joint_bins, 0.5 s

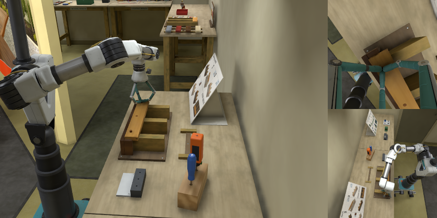R joints 113 -12 -114 72 -61 71 -43, 443 245 83, 0 0 -100, 47 -88 0, 3, tips 0 -8 167, 8 4 166, -7 4 166. Torso joints 330. Base. Camera 638 -1232 815, -5 89 -45, 100 4 -2

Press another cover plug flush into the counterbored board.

124 127 126 127 126 126 128 7 128 128 129 128 128 129 128 128 128 128 128 128 128
